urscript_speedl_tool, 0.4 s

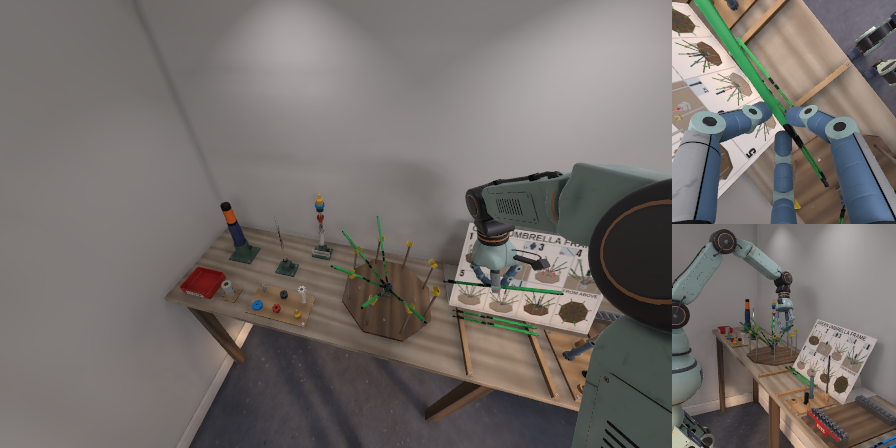R 415 506 330, 35 91 -22, -93 34 -12, 19, tips 0 -21 147, 9 5 147, -18 10 146. Base. Camera 740, 0 67 75, 100 0 0

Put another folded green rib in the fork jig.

speedl(in_tool([-0.092, 0.219, -0.070, 0.41, 0.27, 0.22]), a=5)
rq_move(248)
set_thumb([0.000, 0.000, 0.000])
set_index([0.000, 0.000, 0.000])
set_middle([0.000, 0.000, 0.000])
set_base([0.000, 0.000, 0.000])
